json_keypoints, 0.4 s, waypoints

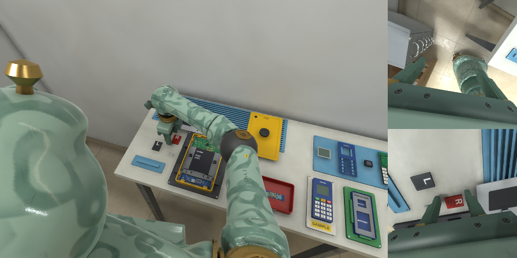R 540 -2 20, -1 0 -100, 98 -18 -1, 51. L 388 323 132, 0 0 -100, 0 -100 0, 110. Base. Camera 64 -167 751, 58 9 -81, 14 -99 -1
{"right": {"points": [540.6, -1.9, 140.4, 504.9, 4.0, 20.7, 574.6, -8.5, 20.2]}, "left": {"points": [388.4, 323.1, 251.8, 388.4, 258.2, 131.7, 388.2, 388.2, 131.8]}, "base": [0.0, 0.0, 0.000]}

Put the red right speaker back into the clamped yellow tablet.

{"right": {"points": [540.6, -1.9, 133.9, 505.3, 4.2, 14.0, 574.9, -8.5, 13.7]}, "left": {"points": [388.4, 322.9, 251.9, 388.4, 258.0, 131.8, 388.3, 388.0, 131.9]}}
